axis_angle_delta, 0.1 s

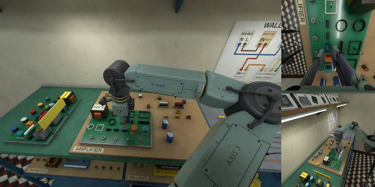R 558 98 87, 0 0 -100, 100 1 0, 23. Base. Head 4 38. Camera 242 6 504, 79 5 -62, 7 -100 0

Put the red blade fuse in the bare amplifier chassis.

position: 1.1 -3.0 0.8; gripper: 2.3
base: 0.0 0.0 0.0
